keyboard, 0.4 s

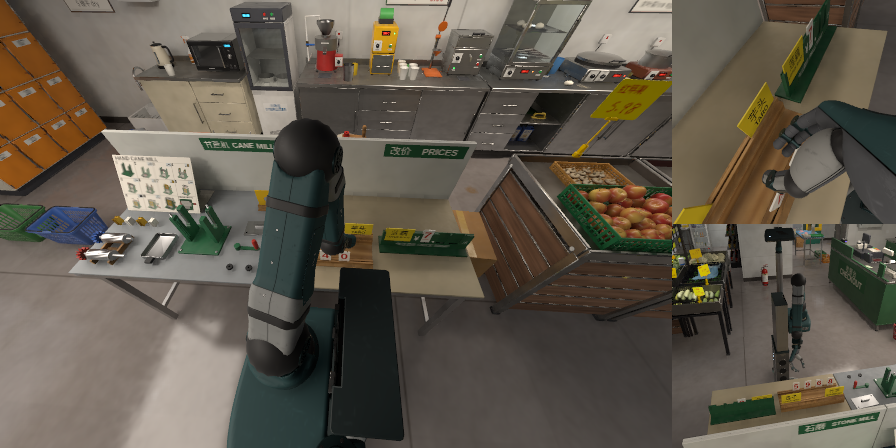R 7 713 532, -41 65 64, 88 46 10, 29, tips 15 25 124, 24 69 125, 6 69 125. Base. Head -86 50. Camera 1710, 0 77 64, 100 0 0

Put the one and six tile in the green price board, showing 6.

B 84 0 -0.1
